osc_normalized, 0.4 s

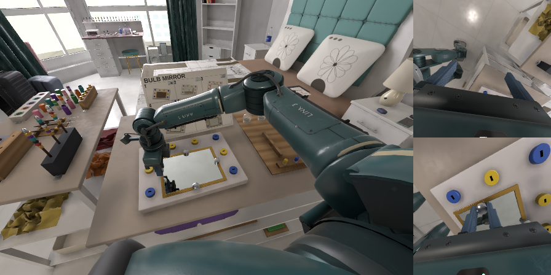R 481 -37 876, 1 3 -100, 93 -36 0, 23. L 311 322 1086, 1 0 -100, 100 7 1, 110. Base. Head -26 42. Camera 104 -37 1333, 67 -33 -67, -44 -90 0

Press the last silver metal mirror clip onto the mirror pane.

[0.011, 0.002, -0.057, 0.000, 0.000, 0.000, 0.83, 0.000, 0.000, 0.000, 0.000, 0.000, 0.000, -1.00, 0.000, 0.000, 0.000, 0.000, 0.000]
